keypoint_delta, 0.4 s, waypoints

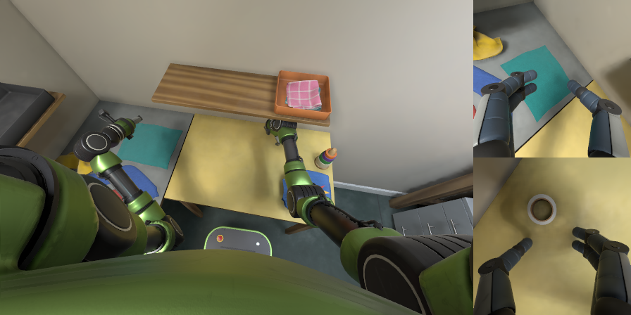R 206 843 558, 18 98 11, 61 -2 -79, 62, tips 0 -40 145, 12 39 147, -12 39 146. L -439 600 452, -32 71 63, 77 -20 61, 47, tips 0 33 145, 12 -31 146, -12 -32 147. Base. Camera 869, 0 89 46, 100 0 0

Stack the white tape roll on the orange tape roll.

R533501540491503486480504490t500500500i500500500m500500500 L500500500t500500500i500500500m500500500 B500500500
